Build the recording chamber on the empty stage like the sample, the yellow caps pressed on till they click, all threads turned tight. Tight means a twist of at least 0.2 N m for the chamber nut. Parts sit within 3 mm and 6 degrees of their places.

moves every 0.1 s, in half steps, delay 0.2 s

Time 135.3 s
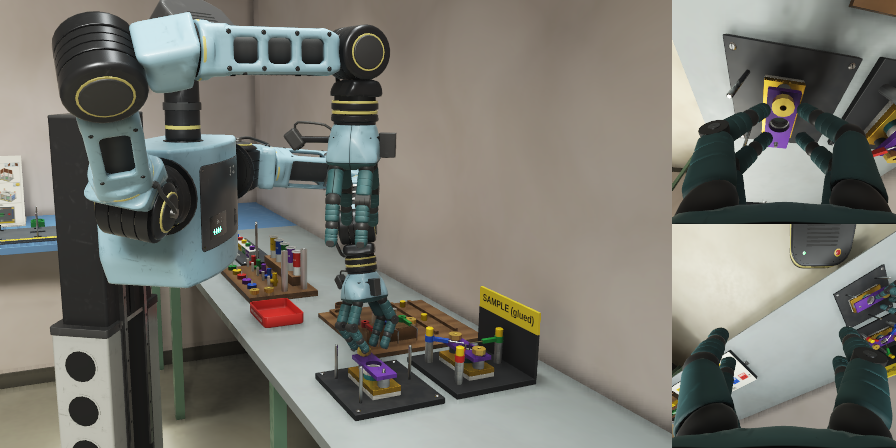C512 R506548472500600500516500599112t519434631i519566631m481566631r481434631e435498444 L517622558512598484580500560027t519521631i519478631m481479631r481522631e509552641

L503504505499436498500e491560494
L500500504499460498500e484568501
L499502506
L499500506500492500500
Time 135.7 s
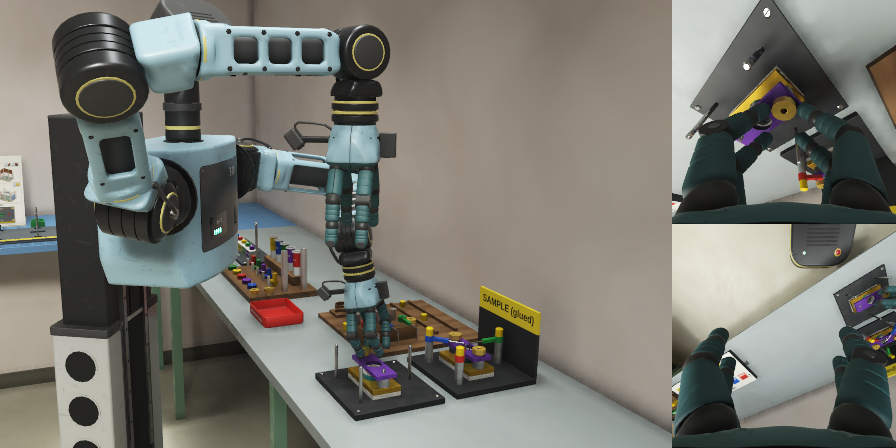C512 R506548472500600500516500599112t519434631i519566631m481566631r481434631e435498444 L519624559520598493533500595027t519521631i519478631m481479631r481522631e510557638

hold
hold
hold
L498500501500502500500t500494500i500505500m500505500r500495500
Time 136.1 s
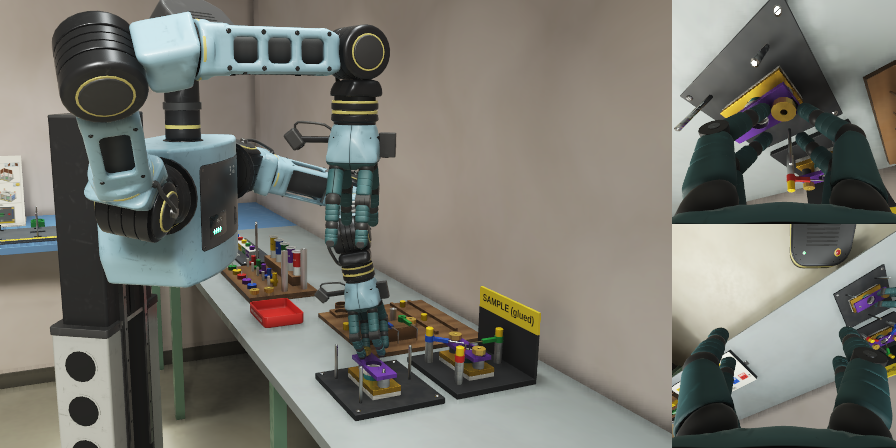C512 R506548472500600500516500599112t519434631i519566631m481566631r481434631e435498443 L519624560520598495524500597027t519521631i519478631m481479631r481522631e508563638

hold
L500500500500504500500m500505500r500495500
L499498498500512500500t500492497i500511497m500510497r500490497
L496500493500550500500t500478489i500532484m500530484r500470484
L494500490499594498500t500468480i500545468m500541469r500458469
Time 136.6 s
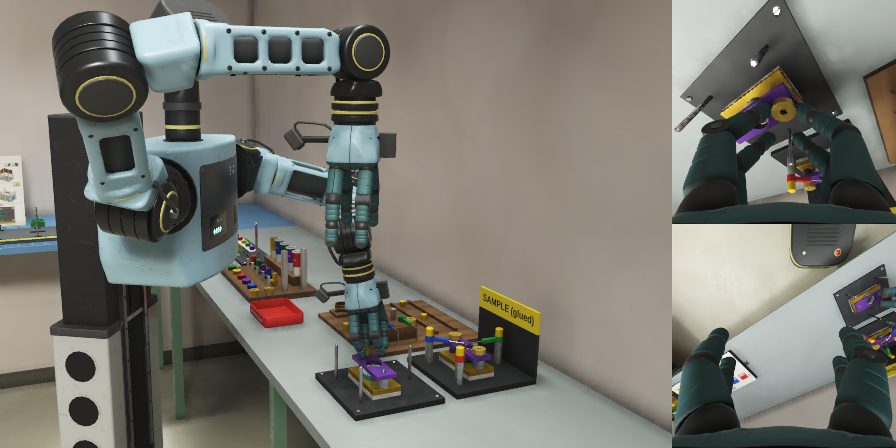C512 R506548472500600500516500599112t519434631i519566631m481566631r481434631e435498443 L519624560520598495525500597022t519518632i519480631m481483631r481517631e508563639

L487500487499630498500t499472484i500541473m500530478r500470478
L484498486500644500500t499476487i500536478m500522485r500478485
L480498491500648500500t499478489i500535480m500520487r500480487e498476516
L480498494500648500500e503476508
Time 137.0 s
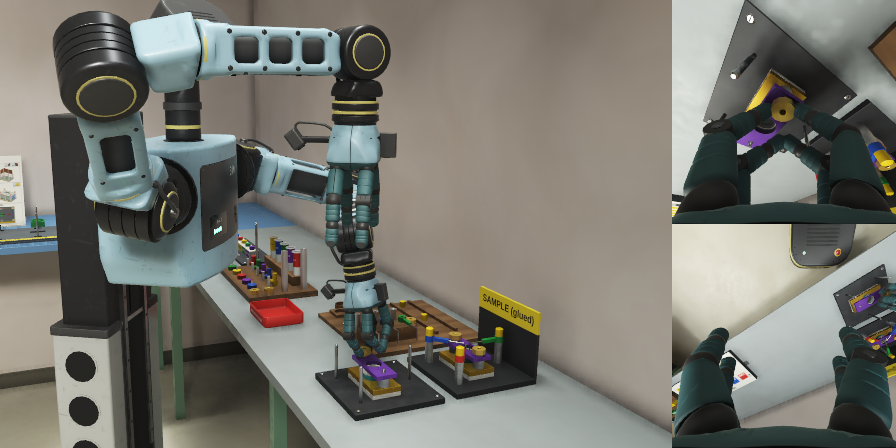C512 R506548472500600500516500599112t519434631i519566631m481566631r481434631e435498443 L518625558516598487562500578018t519516630i519482631m481496626r481505626e507562641

L478498500499650498500e504480502
L478498502500650500500e509482492
L480498506500650500500t501476488i500535479m500521486r500479486
L480498510500648500500
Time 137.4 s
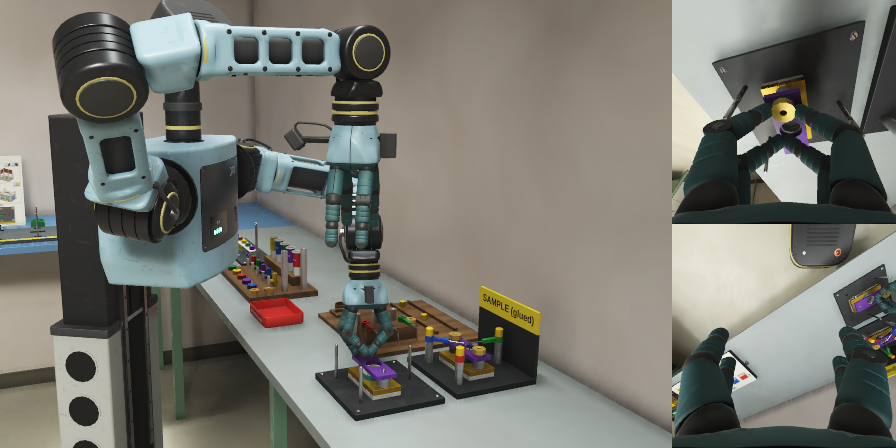C512 R506548472500600500516500599112t519434631i519566631m481566631r481434631e435498444 L515625556501598480600500504018t518517630i519482631m481495626r481505626e507558643

L484498515500648500500
L486498519497650499500
L491498520498650501500
L495498522500650500500
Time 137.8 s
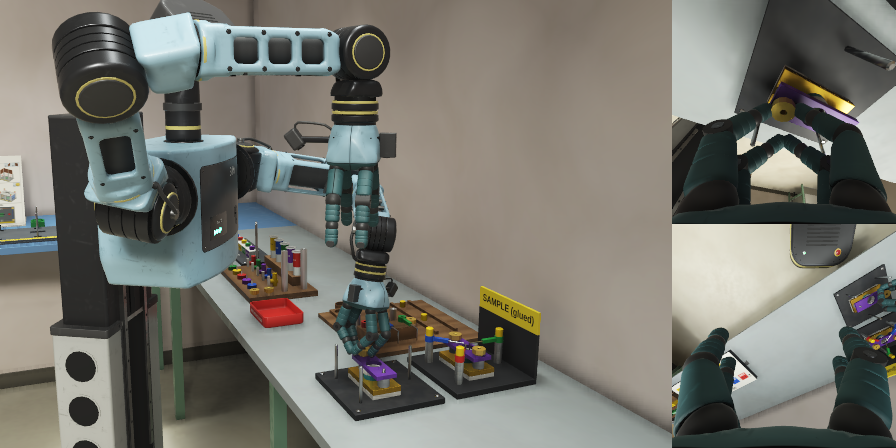C512 R506548472500600500516500599112t519434631i519566631m481566631r481434631e435498444 L511625558485598486569500427018t519517630i519482631m481495626r481505626e509556640

L500498522499648498500t499476488i500536478
L504498521499650498500e515486464
L507498519499650498500e514478467
L512498519500650500500
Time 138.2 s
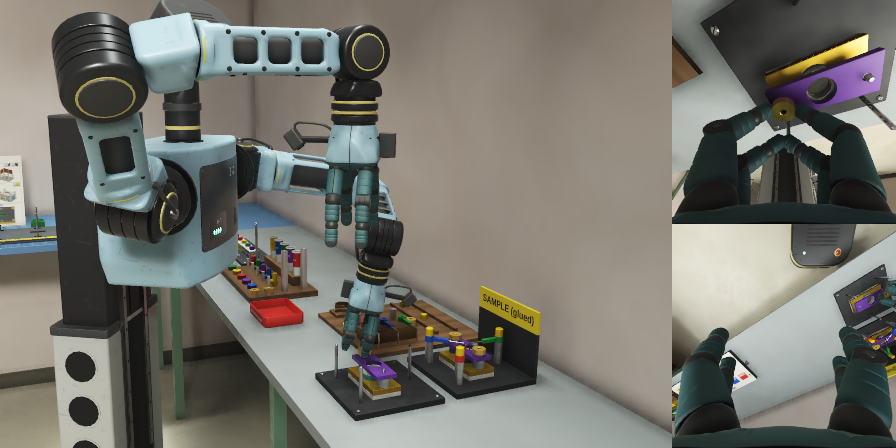C512 R506548472500600500516500599112t519434631i519566631m481566631r481434631e435498444 L510625561479598502489500401018t519517630i519482631m481495626r481505626e511556634

L514498515500648500500
L516498511500648500500m500522485r500478485
L519498507499648498500
L518498503499650498500t500475487i500537477m500523484
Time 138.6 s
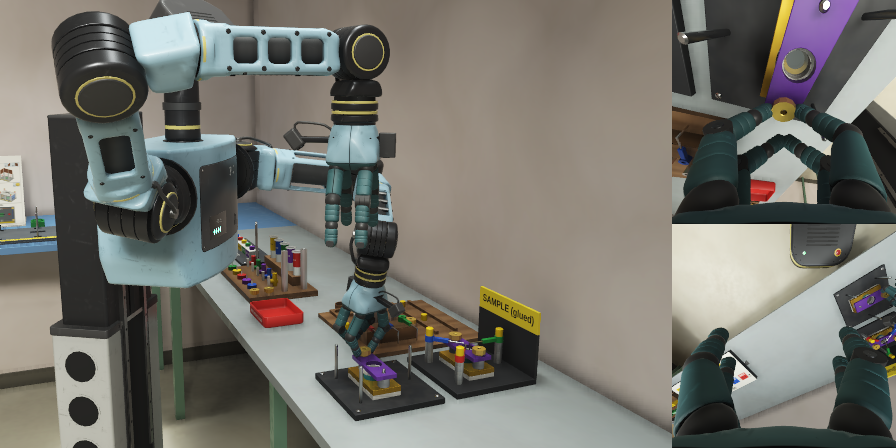C512 R506548472500600500516500599112t519434631i519566631m481566631r481434631e435498444 L512625564488598517417500444018t518517630i519482631m481495626r481505626e514553629

L518498498499650498500
L517498494500648500500
L515498490500648500500r500477484
L513498487500644500500
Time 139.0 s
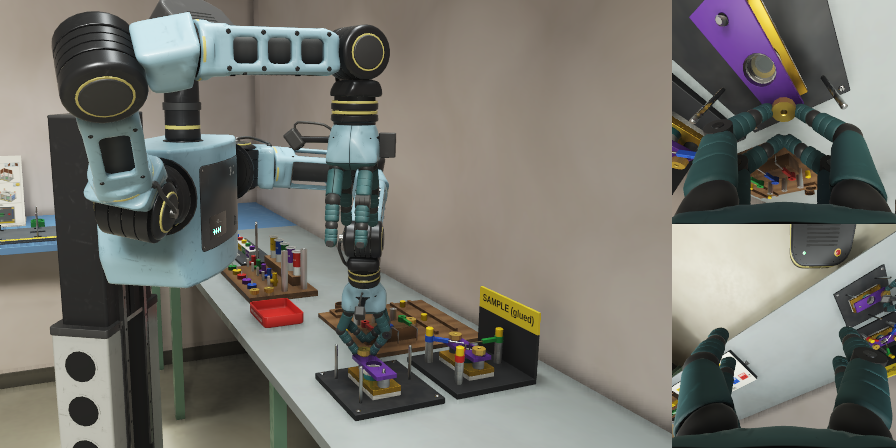C512 R506548472500600500516500599112t519434631i519566631m481566631r481434631e435498444 L515625565506598520403500526018t518517630i519482631m481495626r481505626e514550627

L509498487500628500500
L505498490500602500500
L502498492500564500500t500474487i499538476
L500498496500532500500
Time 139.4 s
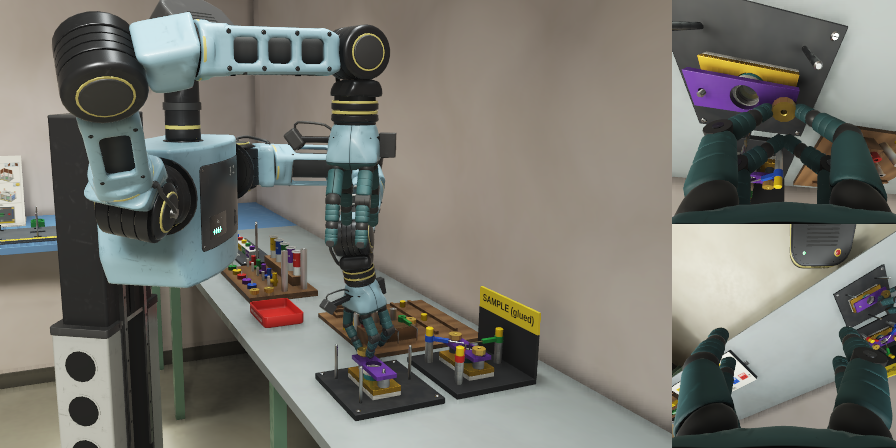C512 R506548472500600500516500599112t519434631i519566631m481566631r481434631e435498444 L518625563518598509454500589018t518517630i519482631m481495626r481505626e514546630

hold
hold
hold
L498498501500498500500t500480492i499530484m500518489r500482489
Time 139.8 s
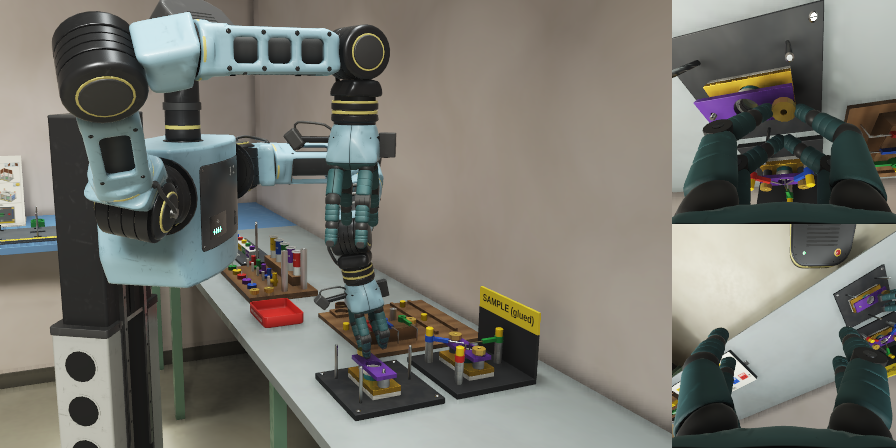C512 R506548472500600500516500599112t519434631i519566631m481566631r481434631e435498444 L519625562521598504481500598018t519517630i519482631m481495626r481505626e513545631

L498496501500488500500t500493498i500511496m500506497r500494497e500496496
L496492505500450500500t500501500i500499500m500499500r500501500
L492484510500408500500t500503500i500497500m500497500r500503500
L489478512500376500500i500497500m500497500r500503500
L483476511500362500500
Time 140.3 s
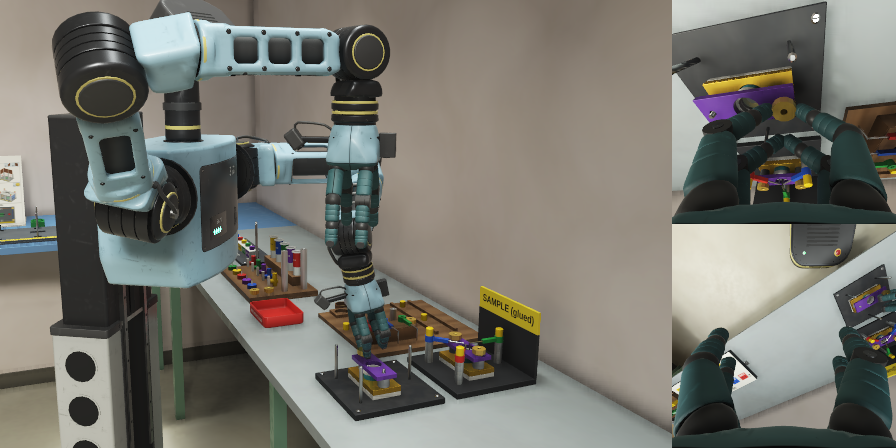C512 R506548472500600500516500599112t519434631i519566631m481566631r481434631e435498444 L519625562520598505473500596021t519518631i519481631m481494627r481506627e514545631

L482480509501358502500i500500499e505508485
L483486506500358500500i500500501m500492502r500507502
L483492504500358500500t500501500i500500501m500490503r500510503
L485496503500358500500m500489503r500510503
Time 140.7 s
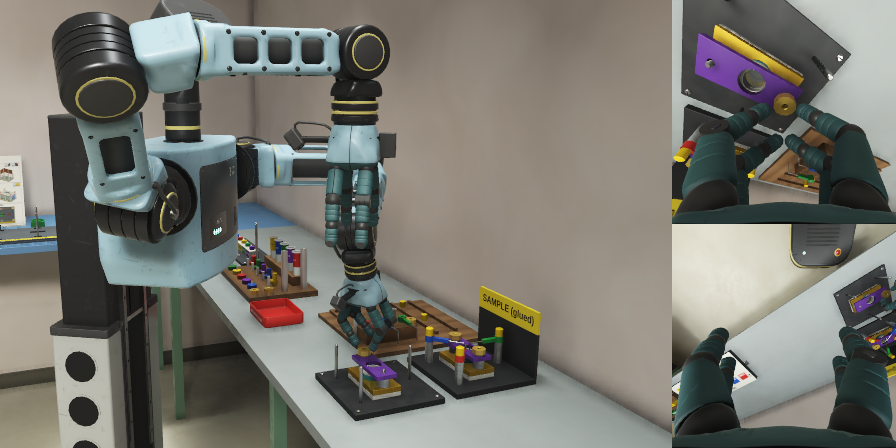C512 R506548472500600500516500599112t519434631i519566631m481566631r481434631e435498444 L516621564511598517415500553025t518520631i519479631m481492627r481509627e514547628

L486498500500356500500i500499500m500492503r500508503
L484500498500356500500
L485500495500358500500
L487500491500358500500e492508524
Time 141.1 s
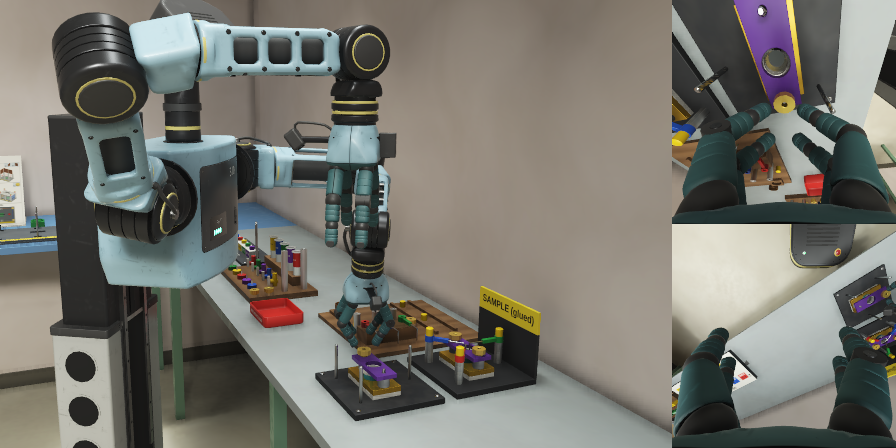C512 R506548472500600500516500599112t519434631i519566631m481566631r481434631e435499444 L514620564495598520404500473026t518521631i519479631m481481630r481518630e514549628

L491500489500358500500m500499500r500501500
L494498487500358500500
L496498486500358500500
L499498487498358501500
